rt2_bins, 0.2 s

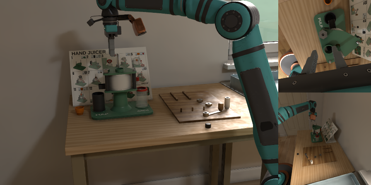R 635 475 296, 0 0 -100, 100 -9 0, 38. Camera -672 712 505, 92 -25 -29, -27 -96 -3

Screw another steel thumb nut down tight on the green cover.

0 122 92 120 128 128 185 158
